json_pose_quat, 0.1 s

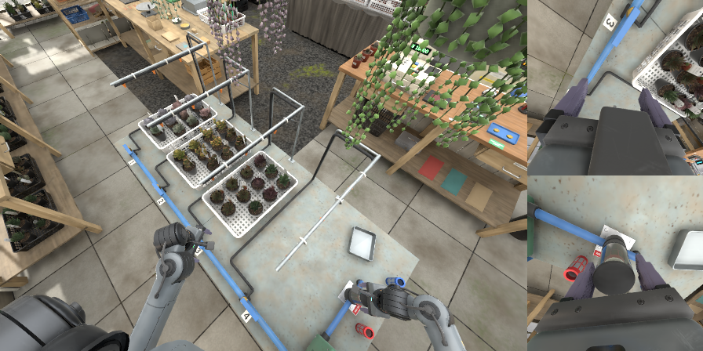R 324 -356 132, 0 0 -100, 97 23 0, 70. L 235 289 249, 9 -8 -99, 99 5 9, 94. Base. Camera 221 26 1003, 45 19 -87, 40 -92 0
{"right": {"position": [0.324, -0.356, 0.132], "rotation": [0.001, 0.620, 0.784, 0.001], "gripper": 0.070}, "left": {"position": [0.235, 0.289, 0.249], "rotation": [0.062, 0.688, 0.723, 0.001], "gripper": 0.094}, "base": [0.000, 0.000, 0.000]}

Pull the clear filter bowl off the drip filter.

{"right": {"position": [0.322, -0.356, 0.131], "rotation": [0.001, 0.634, 0.773, 0.001]}, "left": {"position": [0.234, 0.289, 0.250]}}
